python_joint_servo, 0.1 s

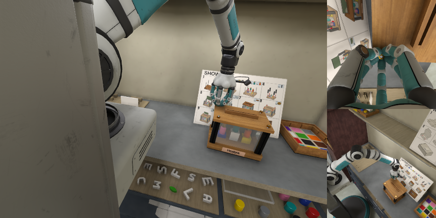R joints 29 46 81 0 52 -154, 611 -306 179, 0 0 -100, -57 82 -1, 11, tips 0 -13 147, 13 -5 146, 9 11 147, -8 11 147, -13 -4 147. Torso joints 824. Base. Camera -133 -192 486, 86 20 -46, 25 -97 6
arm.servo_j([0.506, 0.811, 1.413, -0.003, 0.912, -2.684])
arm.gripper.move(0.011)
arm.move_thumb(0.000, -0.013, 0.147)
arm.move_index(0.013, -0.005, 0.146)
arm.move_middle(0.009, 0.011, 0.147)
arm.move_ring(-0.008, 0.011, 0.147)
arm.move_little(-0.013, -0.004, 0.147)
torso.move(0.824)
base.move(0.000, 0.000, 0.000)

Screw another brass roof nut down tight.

arm.servo_j([0.505, 0.814, 1.411, -0.006, 0.914, -2.236])
arm.gripper.move(0.000)
arm.move_thumb(0.000, -0.008, 0.143)
arm.move_index(0.006, -0.002, 0.141)
arm.move_middle(0.003, 0.003, 0.141)
arm.move_ring(-0.003, 0.004, 0.141)
arm.move_little(-0.004, -0.001, 0.141)
